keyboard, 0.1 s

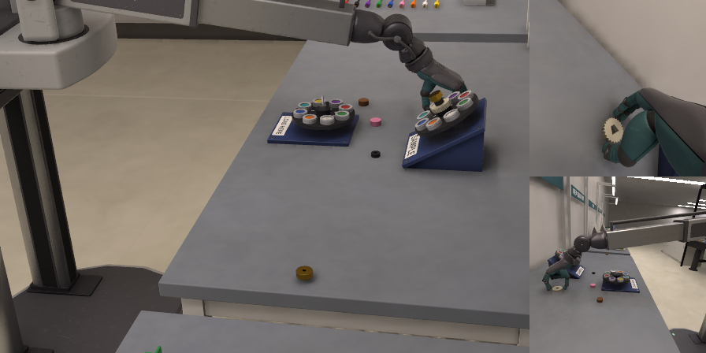R 364 816 1887, 0 100 -1, 100 0 -9, 50, tips 15 15 122, 24 80 123, 7 80 123, -8 31 78, -18 32 70. Base. Camera 831, -3 45 89, 100 7 0

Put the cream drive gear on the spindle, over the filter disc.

> x3 thumb 0 3 0 index 0 -3 0 middle 0 -2 0
